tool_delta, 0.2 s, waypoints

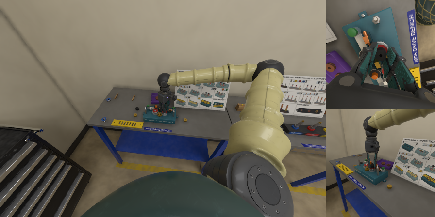R 9 597 595, 0 100 0, -68 0 -73, 25. Base. Head -35 45. Camera 702, 0 71 71, 100 0 0

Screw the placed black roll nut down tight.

R501500499501501550493 B500500500 E501500
